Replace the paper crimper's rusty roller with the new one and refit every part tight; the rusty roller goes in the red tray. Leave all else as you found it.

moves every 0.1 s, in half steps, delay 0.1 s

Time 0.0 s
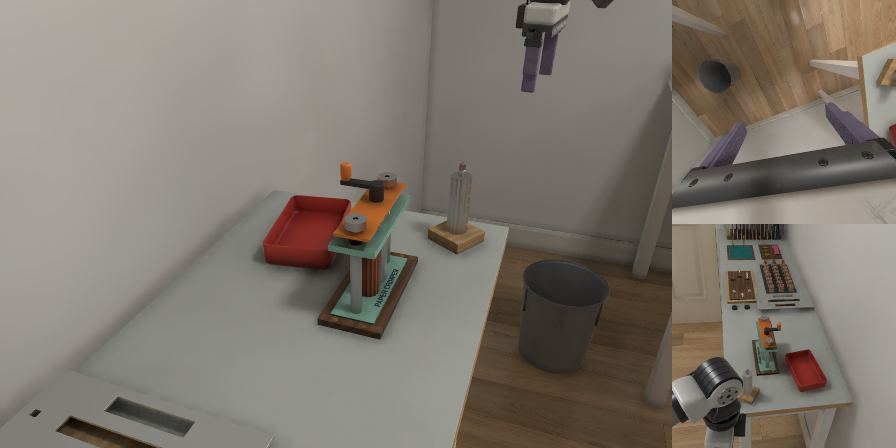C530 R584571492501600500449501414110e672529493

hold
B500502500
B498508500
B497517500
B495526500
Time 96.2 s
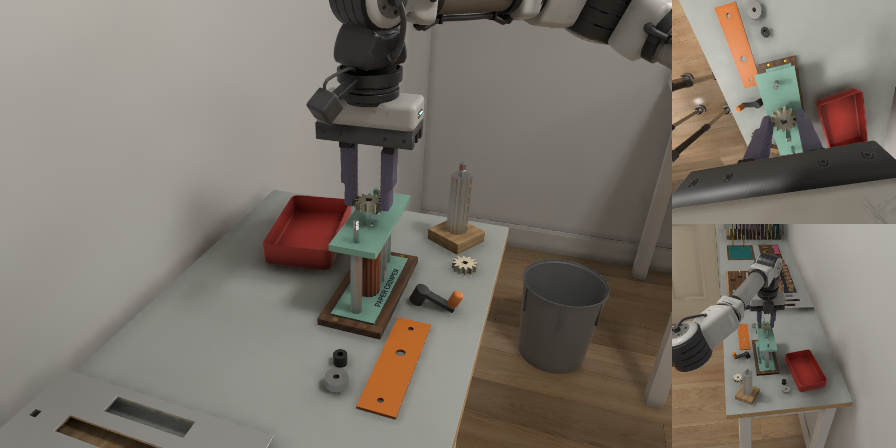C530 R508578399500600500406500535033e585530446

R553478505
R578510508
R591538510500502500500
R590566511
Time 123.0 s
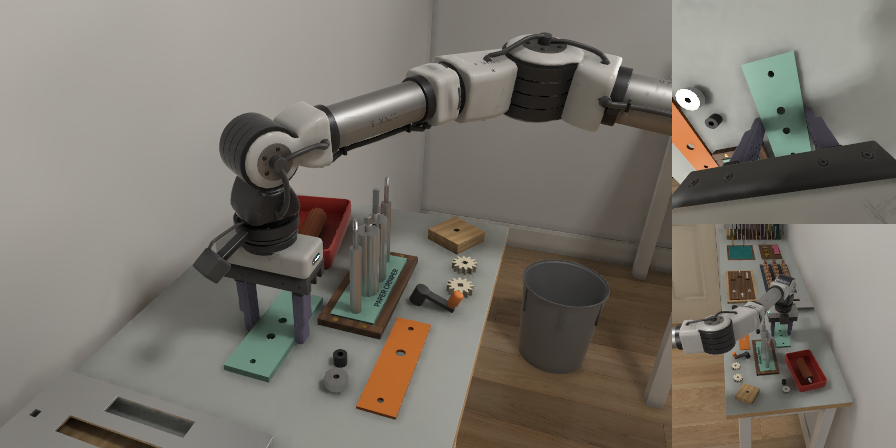C530 R480614381500600501407499536056e560549424

R500500500500500500490
R500500500500500500490
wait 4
R500474500
R502446501
R507412505
R513390509
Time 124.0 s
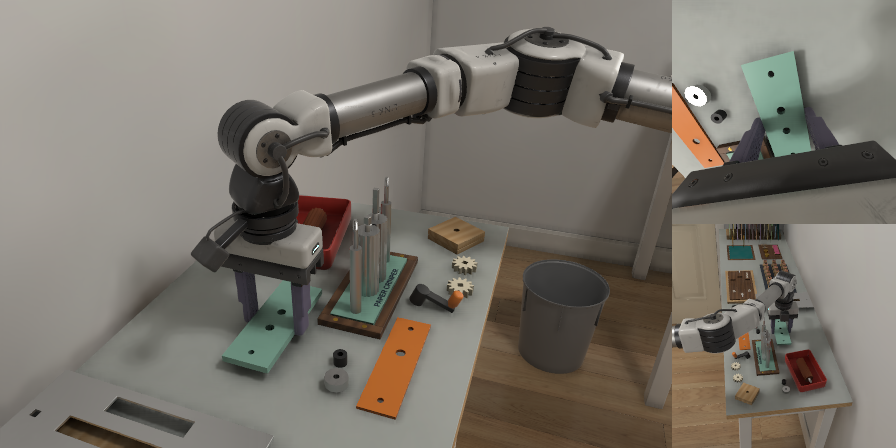C530 R480608382500600501407499536056e560546424

R526378518
R541382529
R560398544
R575420553
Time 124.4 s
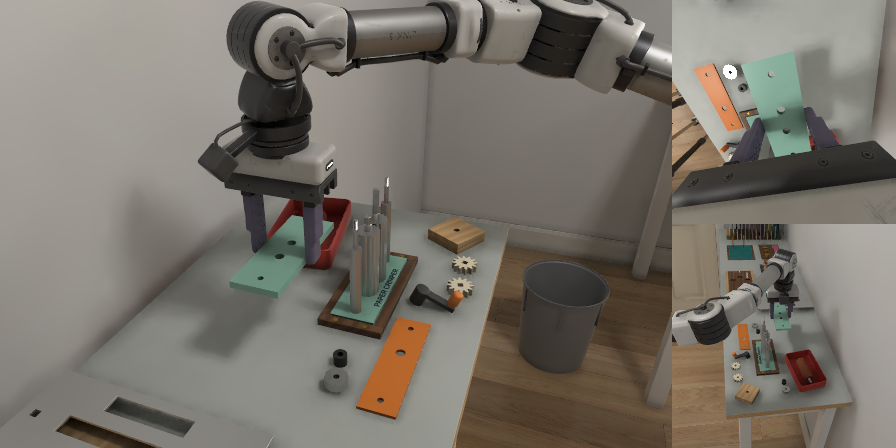C530 R485585385500600501407499536056e565534427

R589452565
R592480567
R575506553498500499500
R549522534
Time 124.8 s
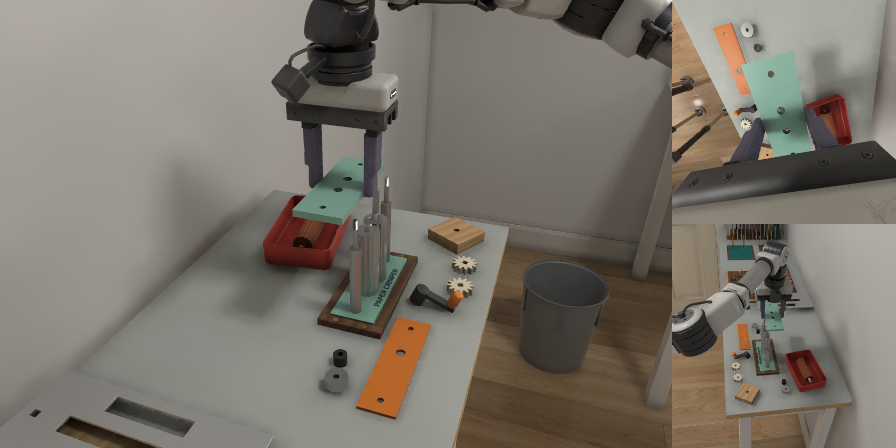C530 R503573398500600501407499536056e581527442

R523520516
hold
hold
hold
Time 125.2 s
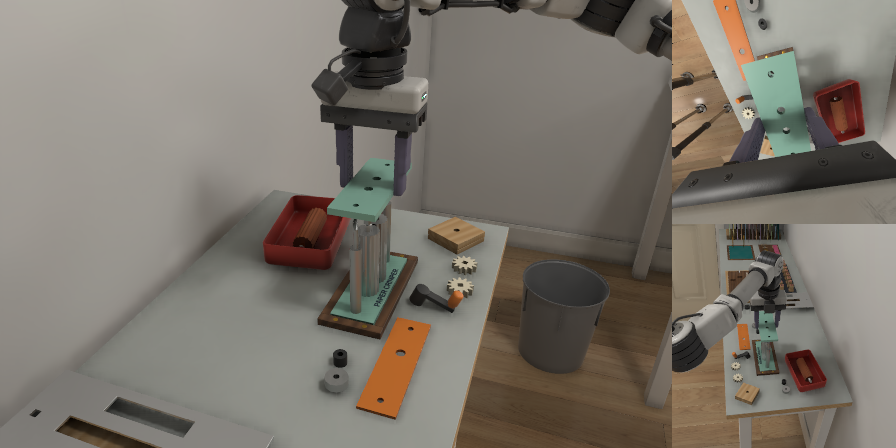C530 R509576403500600501407500536056e587528447

R500500500
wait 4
R500502500
R500506500
R500510500
R500510500
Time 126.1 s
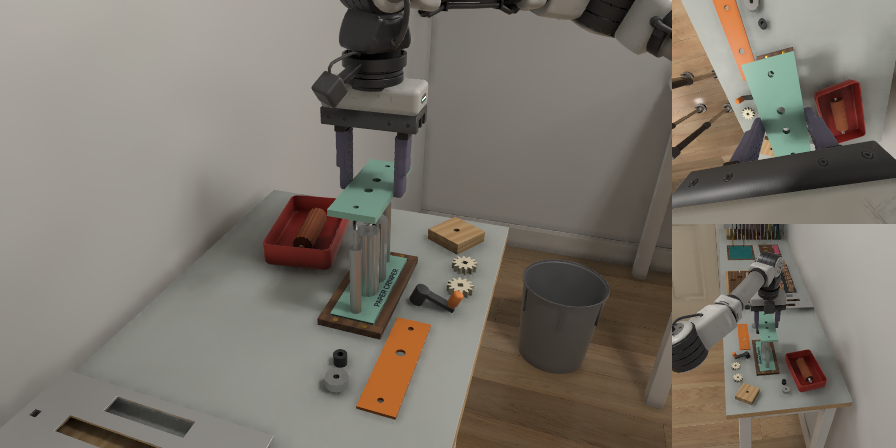C530 R509577403500600501407500536056e587529448

R500510500
R500510500
R500510500
R500510500
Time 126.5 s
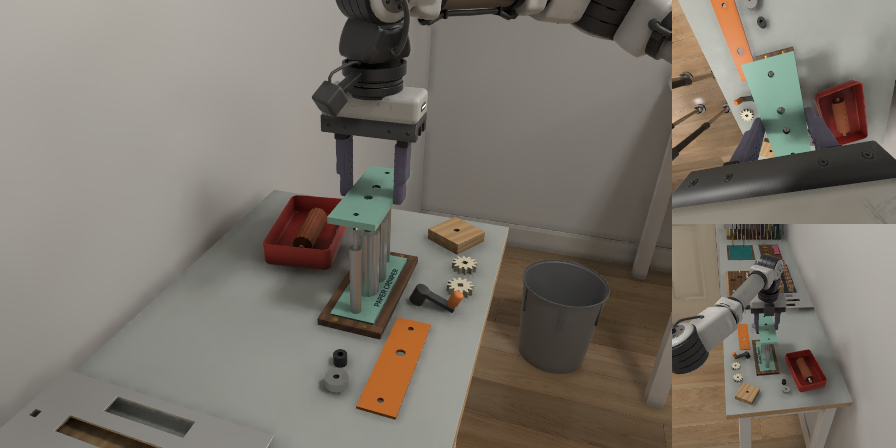C530 R509580403500600501407500536056e587529448

R500510500
R500510500
R500510500
R500508500
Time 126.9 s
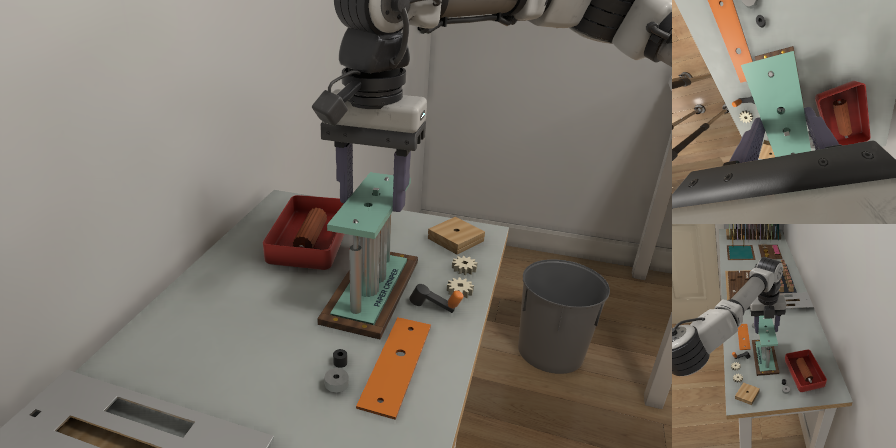C530 R509582403500600501407500536056e587530448

R500508500
R500510500
R500510500
R500510500
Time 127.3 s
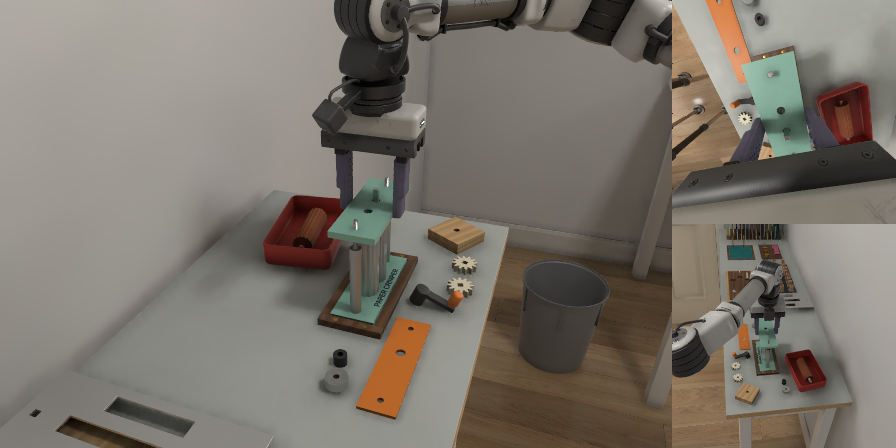C530 R509585403500600501407500536056e587532449

R500510500
R500510500
R500510500
R500510500
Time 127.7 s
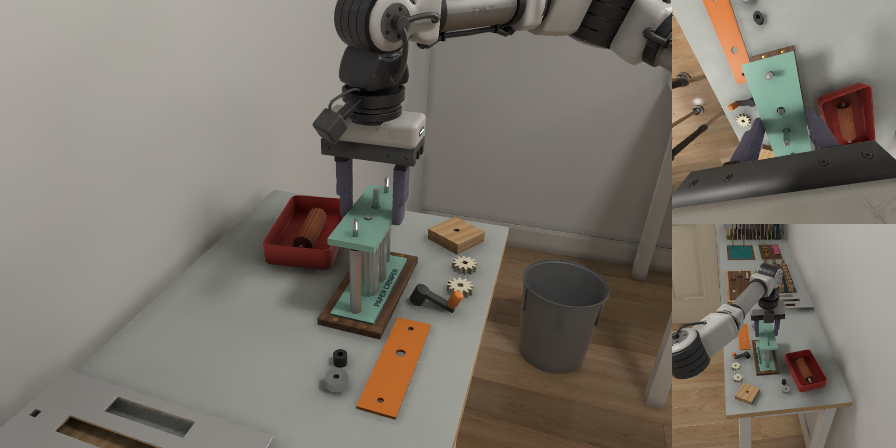C530 R509587403500600501407500536056e587533449

R500508500
hold
hold
R500500500500500500513
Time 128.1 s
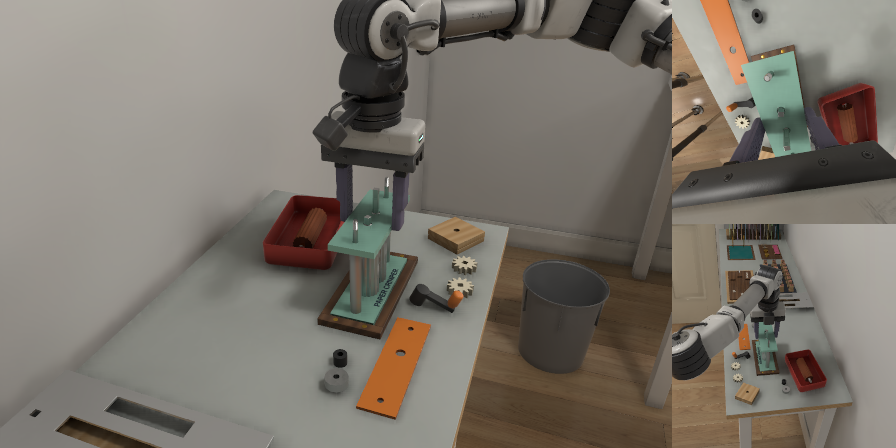C530 R509588403500600501407500536056e587533449

hold
hold
hold
hold
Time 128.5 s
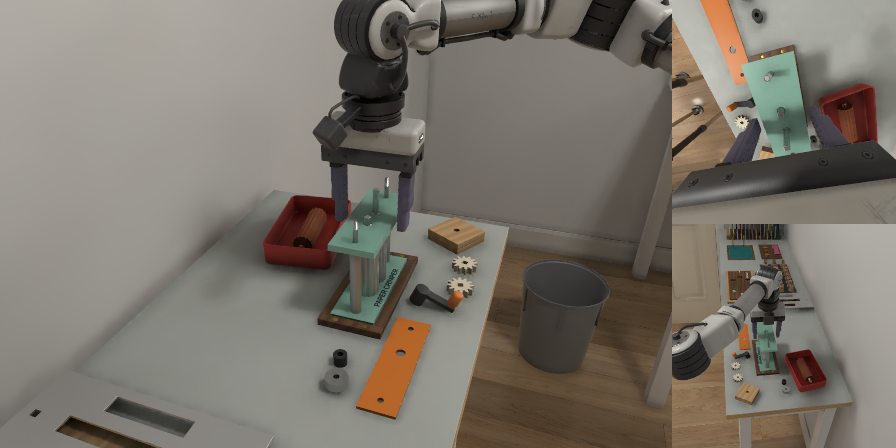C530 R509588403500600501407500536069e587533449

hold
R500478500
R504454501500500500477
R527436499
R554436499
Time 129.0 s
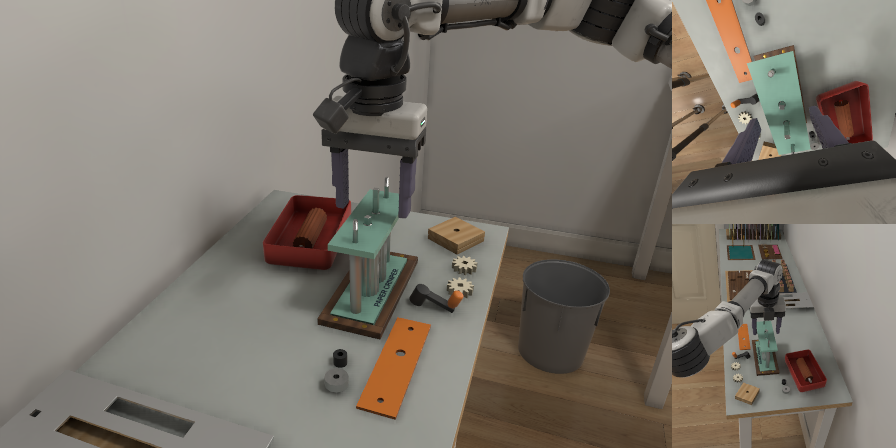C530 R510582403500600501407500536069e587531449

R584470498
R602518498
R596566499
R577596498e551530535
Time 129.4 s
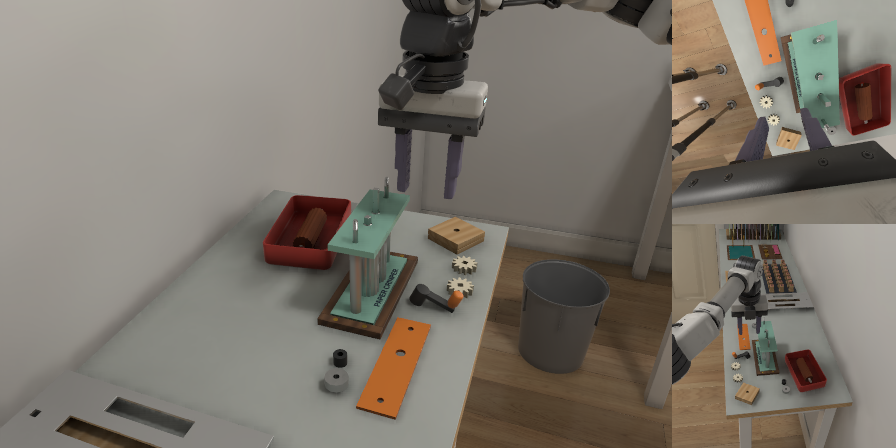C530 R530582402500600501407499536046e603528456

R553614498e531536526
R533614498e512544521
R517594500
R507566500
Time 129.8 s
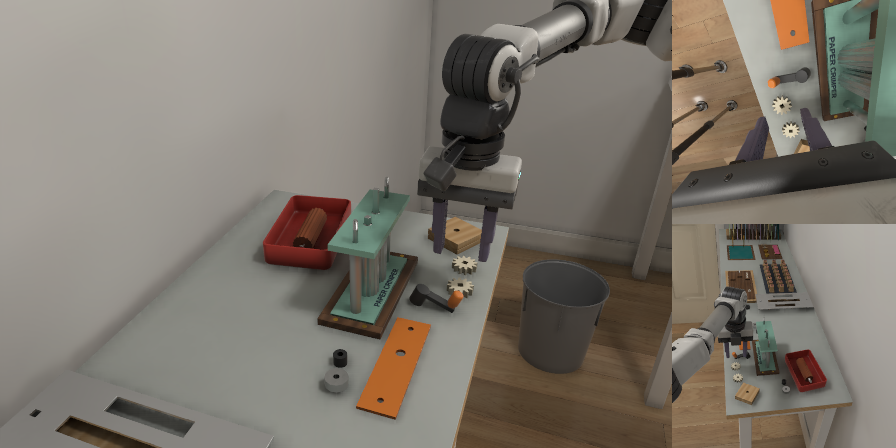C530 R538604402500600501407500536046e606536461

R503534500
R500512500
hold
hold
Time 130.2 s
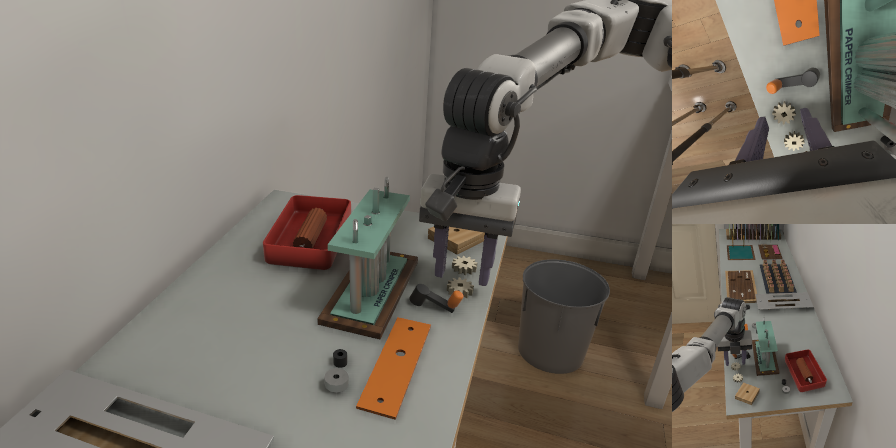C530 R539609402500600501407500536046e606538461

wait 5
R500510500
R500518500
R500524500
R500522500
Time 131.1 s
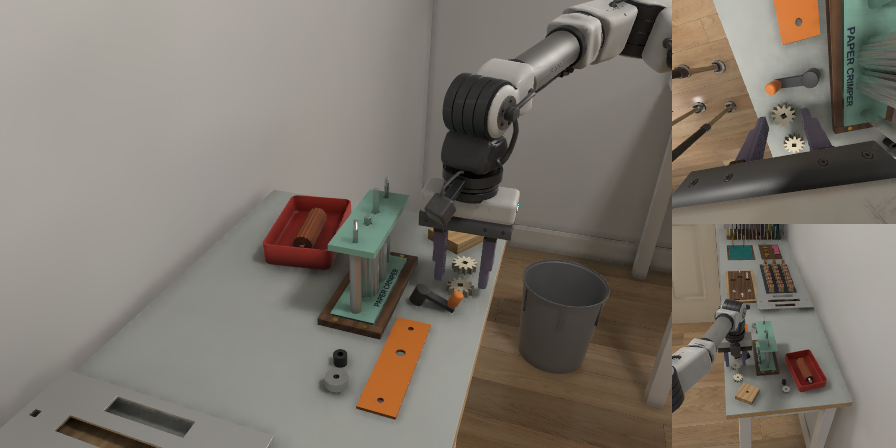C530 R539611402500600501407500536046e606539461

R500514500
hold
hold
R501500498500500500460
R501500498500500500460
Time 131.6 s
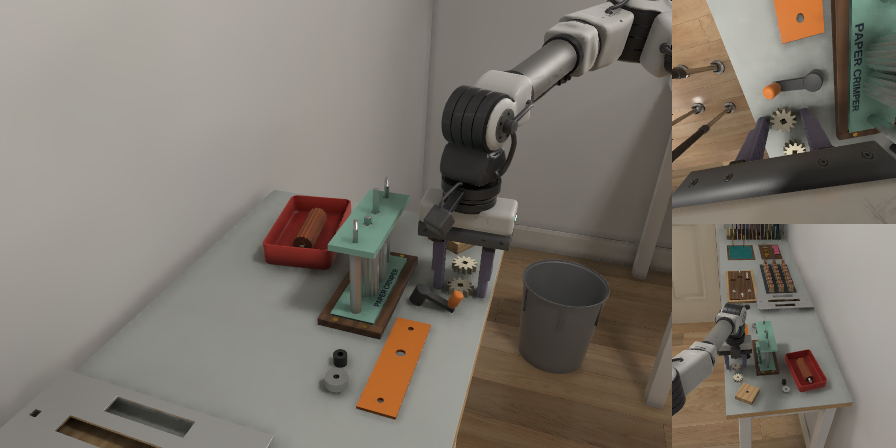C530 R539614402500600501407500536046e605541462

R500500500500500500460
hold
R500500500500500500467
hold
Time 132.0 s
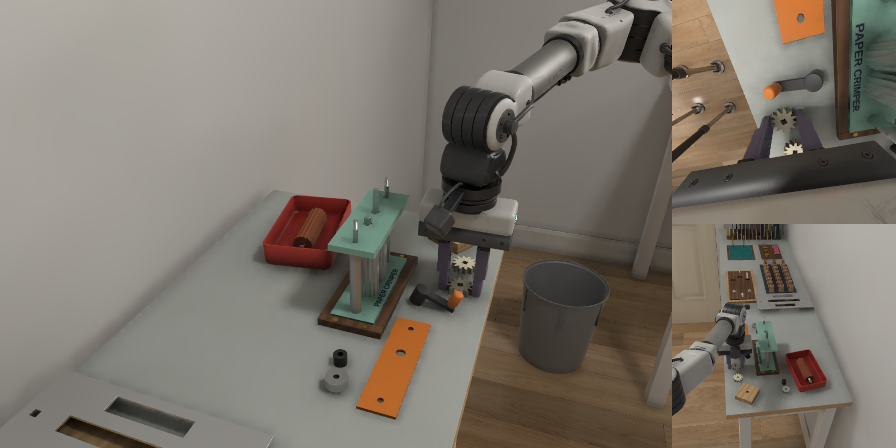C530 R539614402500600501407500536033e605541462

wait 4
R500480500
R499456502500502500500
R493426500500504500500
R484406499500508500500
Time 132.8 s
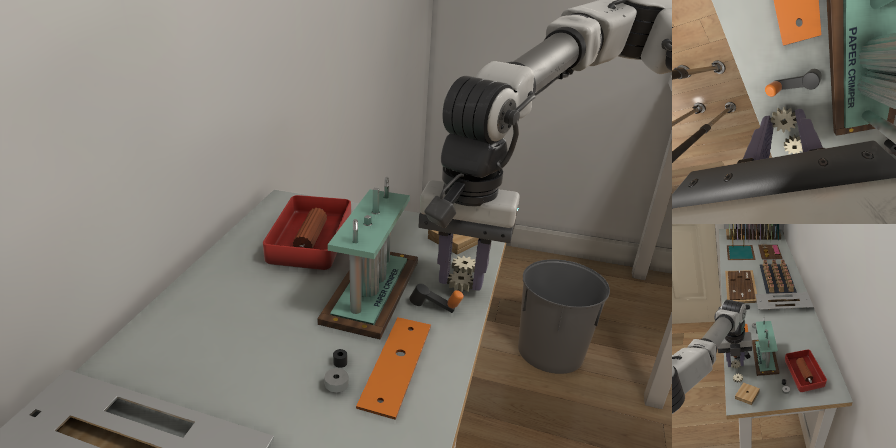C530 R539608402500600501407500537033e606537461

R470396498500514500500
R456396496500522500500e472472478
R439404494500530500500e452488474
R424418493500536500500e440484463
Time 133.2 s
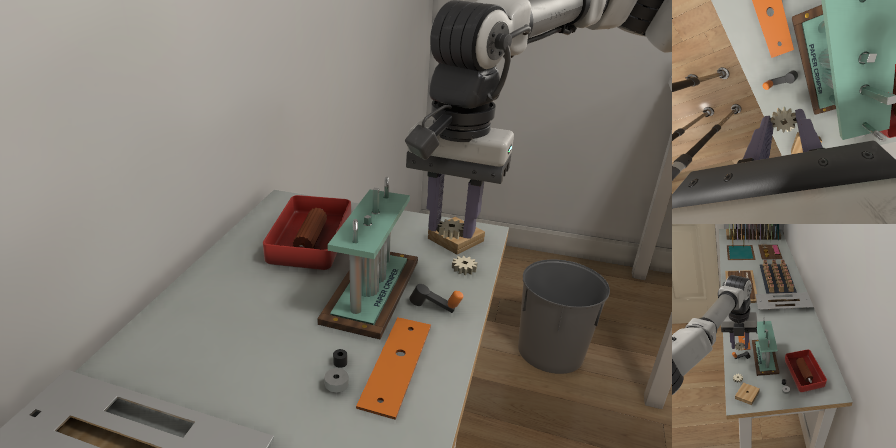C530 R532588401500600501411500546033e604530458

R411438491500542500500e434474451
R408460489500544500500
R422492492502536501500
R446522497502526501500
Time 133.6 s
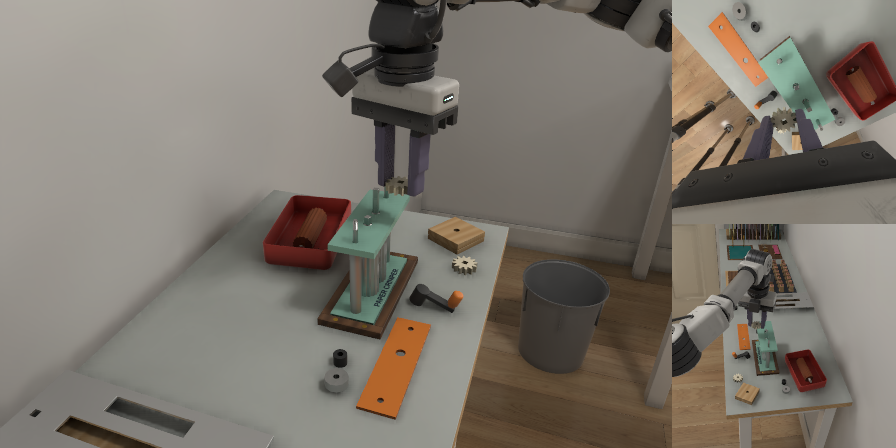C530 R513574399501600500431500572033e587526446

R474540499
R493544500499504502500
R500528500
hold
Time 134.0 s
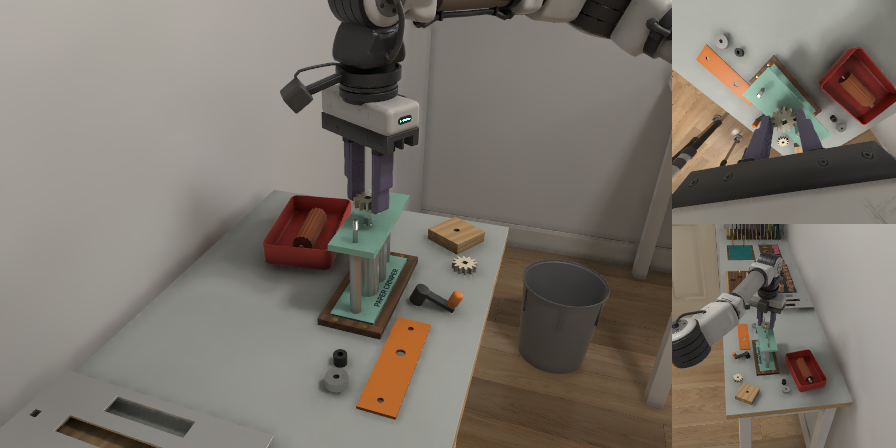C530 R508581399500600501437500578033e585529446

R500502500
hold
hold
hold
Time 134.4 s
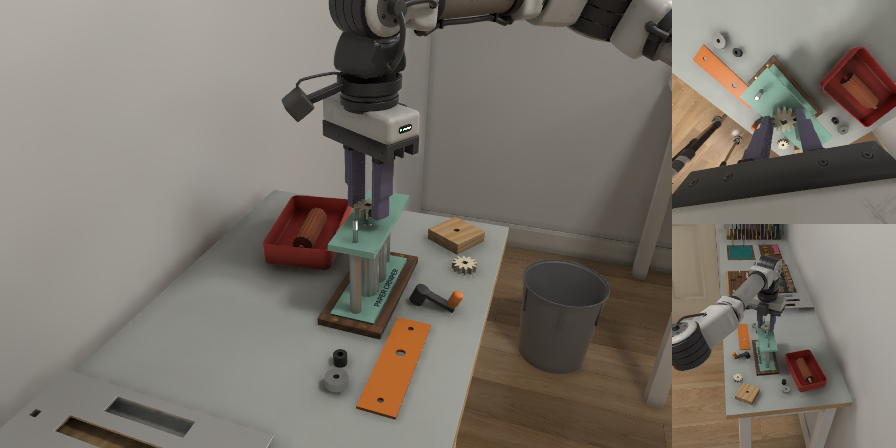C530 R508582399500600501437499578033e585529446

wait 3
R500502500
R500504500501500498500
R500508500
R500510500
R500510500
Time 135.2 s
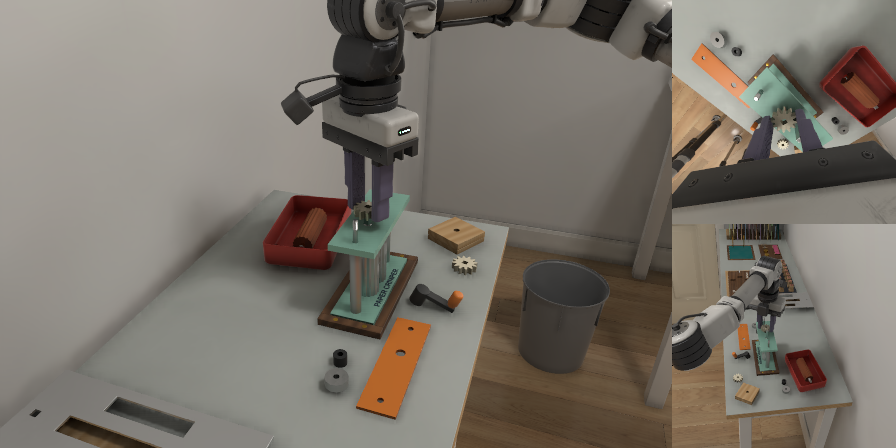C530 R508583399501600501437500578033e585530446

R500510500
R500510500
R500508500
R500506500
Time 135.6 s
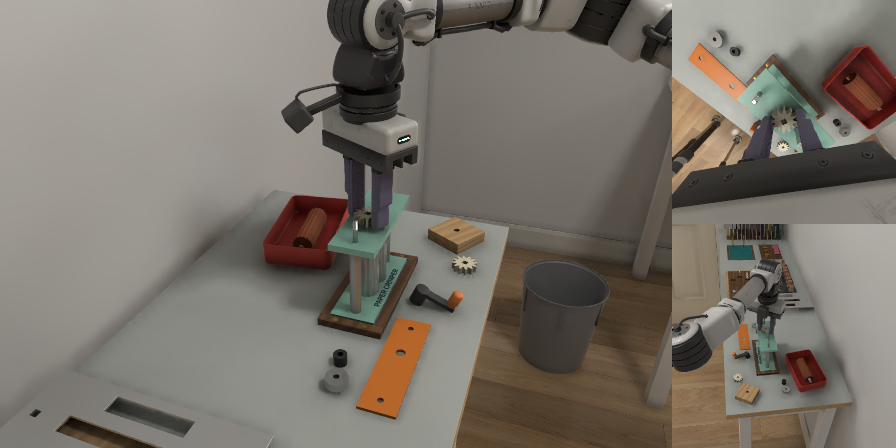C530 R508585399501600501437500578033e585531446

hold
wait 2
R500500500500500500513
hold
hold
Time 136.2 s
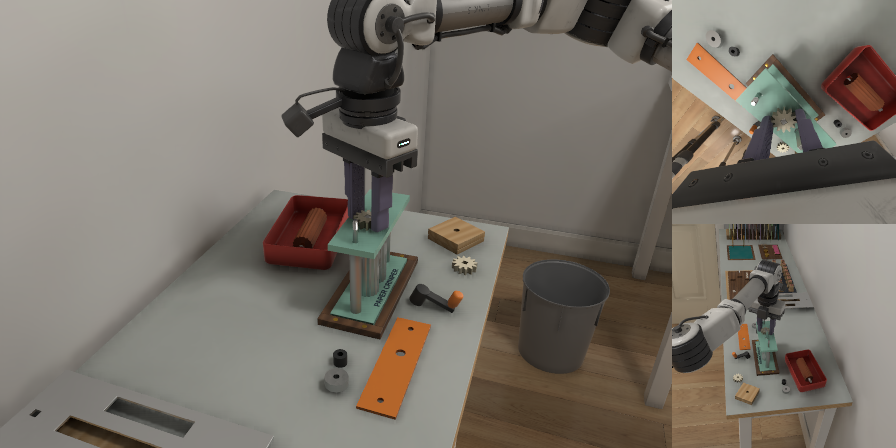C530 R508586399501600501437500578033e585531446

hold
hold
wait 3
R500480500
R504460501500498500500
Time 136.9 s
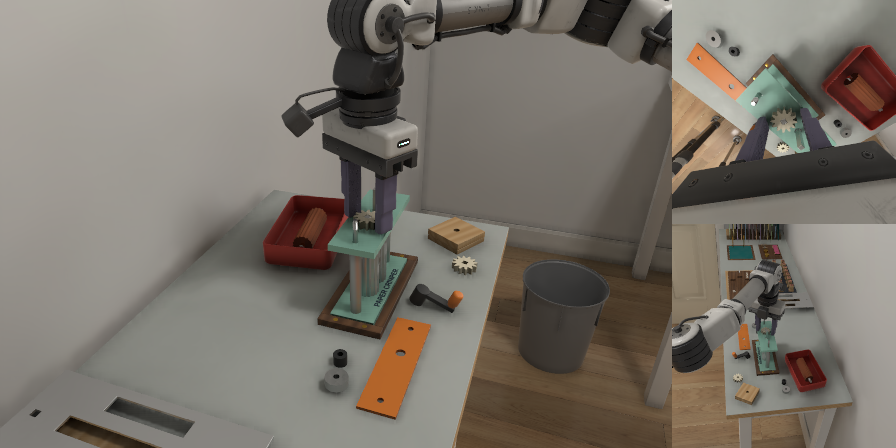C530 R508586399501600501437500578046e585530446

R517444507500492500500
R536444518500484500500
R561470531500474500500
R585506540500464500500
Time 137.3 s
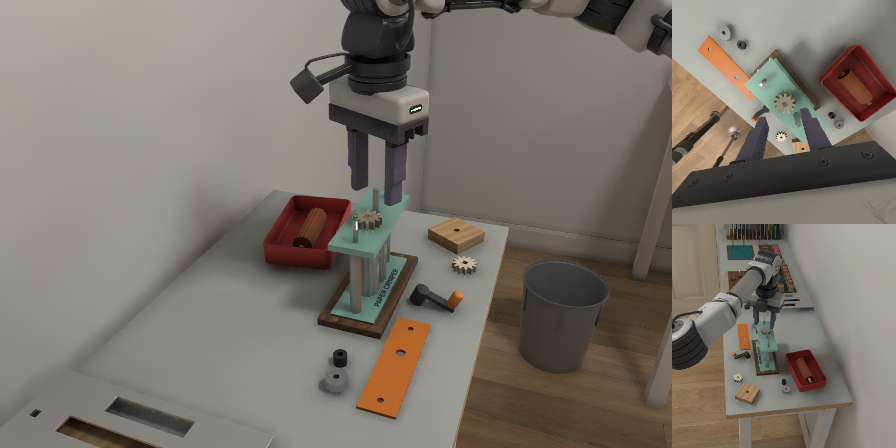C530 R513575401500600501431499572046e592526449

R591540544500460500500
R586560541498462499500
R578578535498466499500
R570588532500470500500
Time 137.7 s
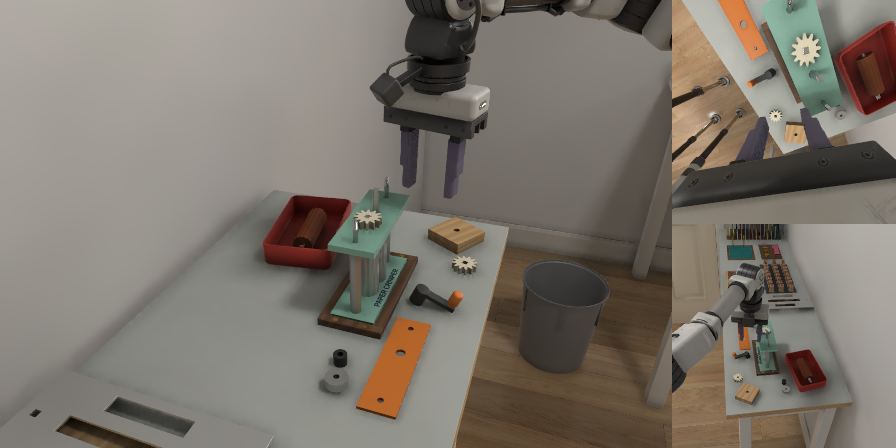C530 R531584410500600501414500551046e609534461

R555594526500476500500
R541592519501482498500
R522578510501490498500
R508556503
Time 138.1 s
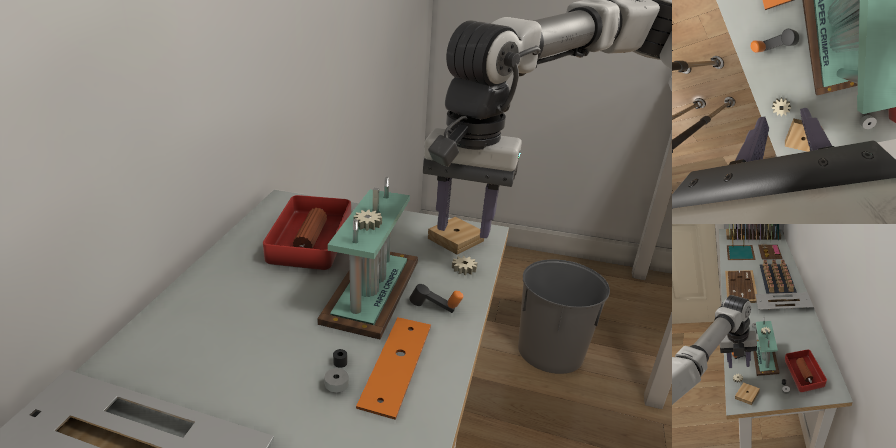C530 R542603415500600501407500536046e617544466

R502530501
R500510500
hold
hold
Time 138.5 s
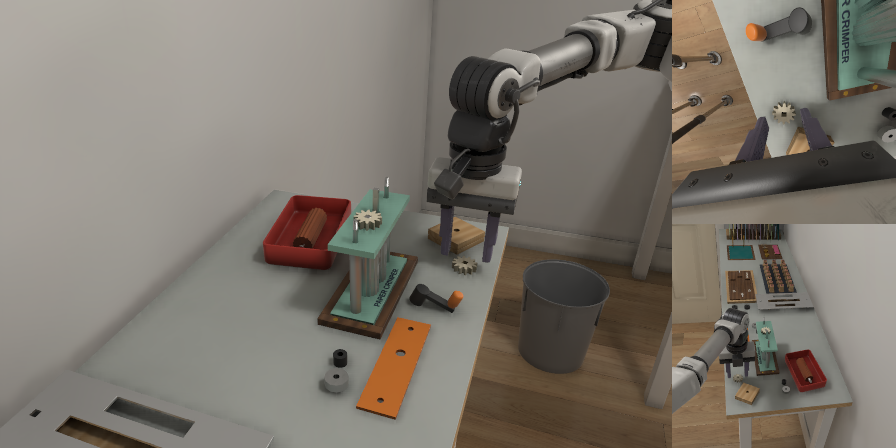C530 R543609415500600501406500535046e617545466

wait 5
R500510500
R500520500
R500524500
R500522500
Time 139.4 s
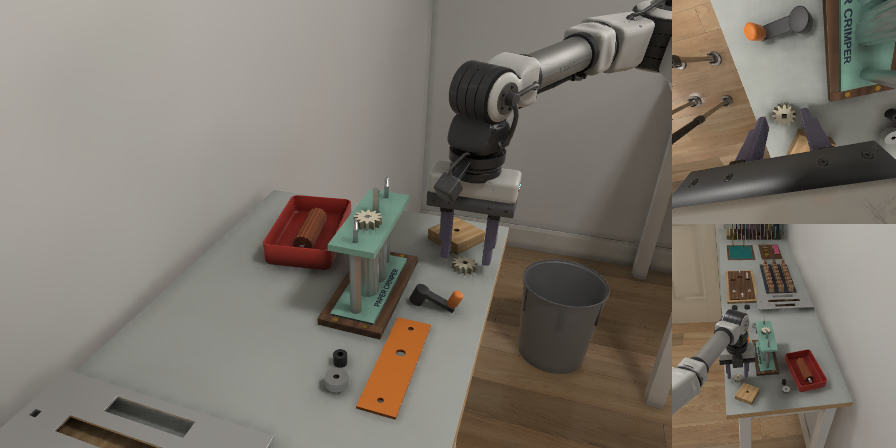C530 R543611415500600501406500535046e617547466

R500514500
hold
hold
R500500500500500500460
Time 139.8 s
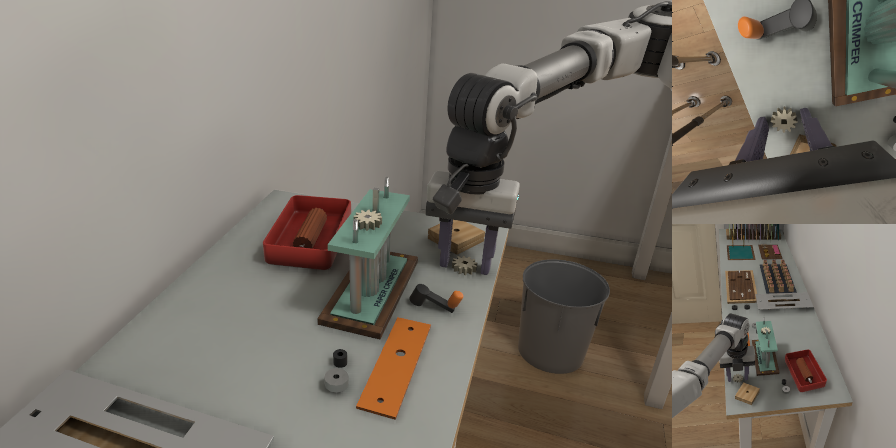C530 R543614415500600501406500535046e617548467

R500500500500500500460
R500500500500500500460
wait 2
R500500500500500500464
hold
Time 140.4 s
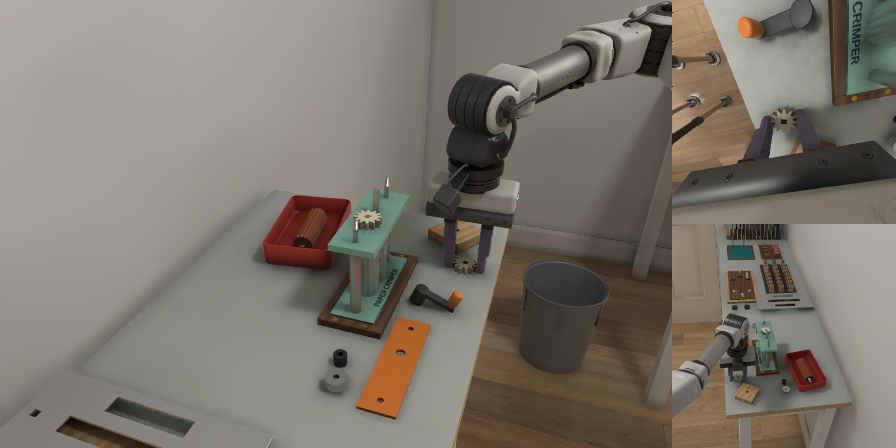C530 R543614415500600501406500535033e617548467

hold
R500478500
R497454500
R491424499498498499500
R482404495498496499500
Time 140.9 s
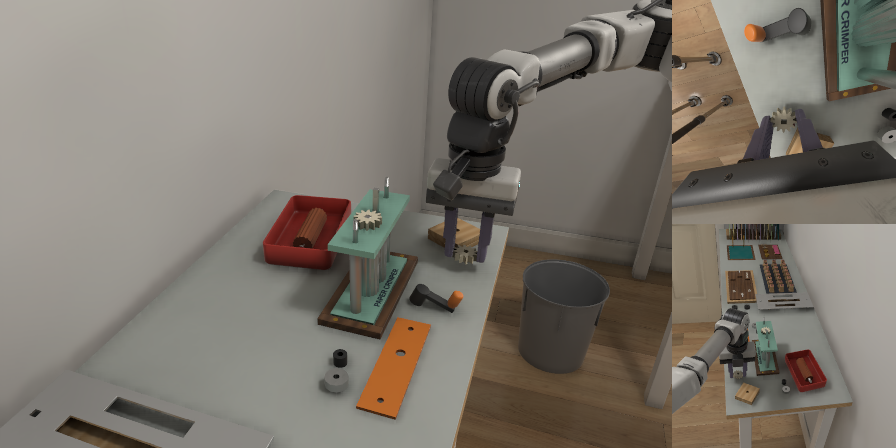C530 R542607415500600501406500535033e617545466

R466396489500492500500
R451398486500488500500
R433408480500484500500
R418422477500482500500
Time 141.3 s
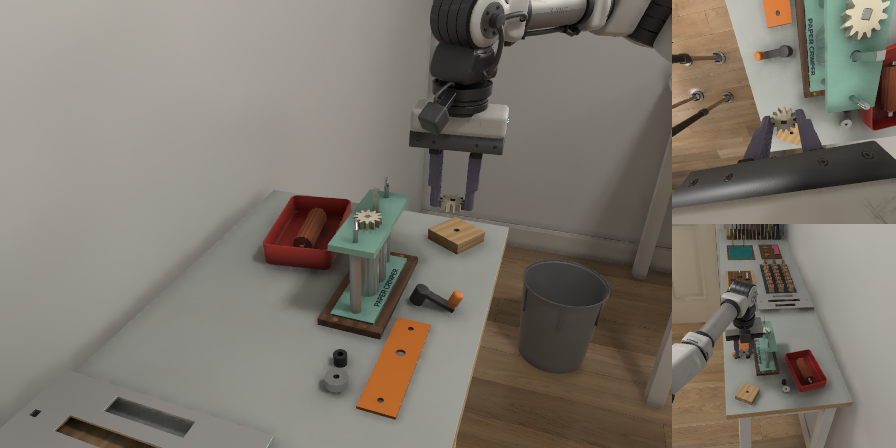C530 R532583412501600500404501527033e608534461

R408444475500482500500
R406464474500480500500
R424490479500484503500
R450508484500490503500
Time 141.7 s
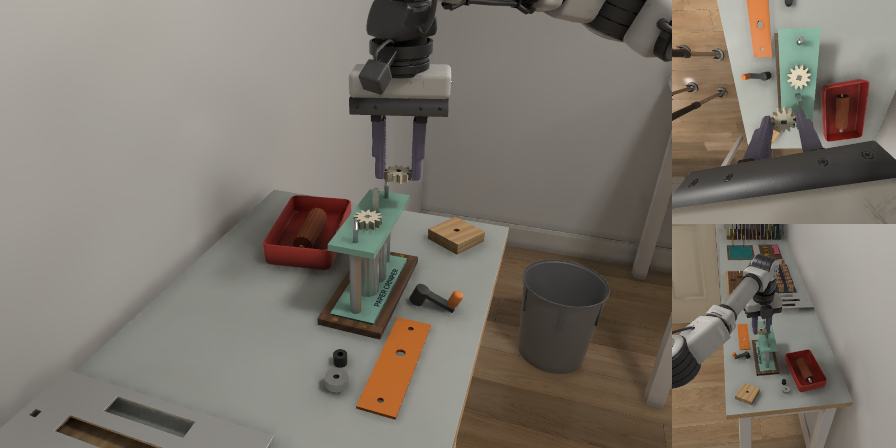C530 R515575407501600500401501515033e594531453

R476512496
R493504500500498500500
R500500500
hold
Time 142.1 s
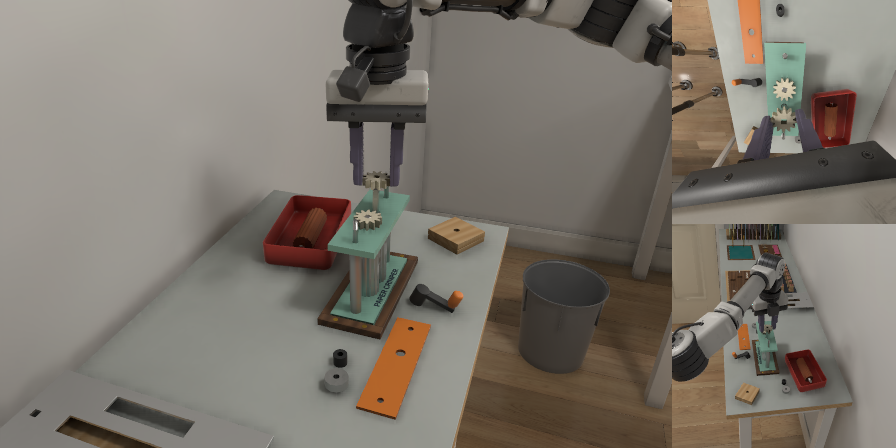C530 R510576406501600500401500512033e589532450

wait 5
R500504500
R500508500502500501500
R500510500
R500510500
